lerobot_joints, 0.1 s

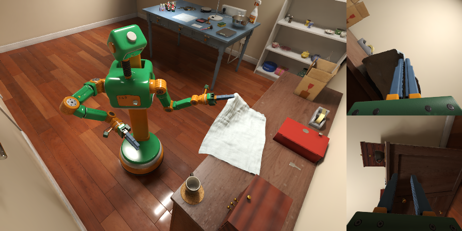R joints 104 22 -133 133 161 62 -147, 390 66 771, 67 70 -26, -19 -18 -97, 30. L joints -15 10 81 122 16 -13 -114, 151 599 916, 32 85 42, 32 -51 80, 3. Torso joints 561. Camera 908 200 1554, -69 6 -72, 4 100 5
{"right_j1.pos": 103.6, "right_j2.pos": 22.5, "right_j3.pos": -132.6, "right_j4.pos": 133.4, "right_j5.pos": 161.0, "right_j6.pos": 61.7, "right_j7.pos": -147.2, "right_grip.pos": 37, "left_j1.pos": -14.9, "left_j2.pos": 10.0, "left_j3.pos": 81.3, "left_j4.pos": 122.3, "left_j5.pos": 15.7, "left_j6.pos": -13.2, "left_j7.pos": -114.1, "left_grip.pos": 3, "t1.pos": 561.2}

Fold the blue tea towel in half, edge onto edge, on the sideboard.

{"right_j1.pos": 103.6, "right_j2.pos": 22.5, "right_j3.pos": -132.6, "right_j4.pos": 133.4, "right_j5.pos": 161.0, "right_j6.pos": 61.7, "right_j7.pos": -147.2, "right_grip.pos": 37, "left_j1.pos": -15.4, "left_j2.pos": 15.7, "left_j3.pos": 82.3, "left_j4.pos": 122.0, "left_j5.pos": 12.3, "left_j6.pos": -23.2, "left_j7.pos": -115.9, "left_grip.pos": 4, "t1.pos": 561.2}
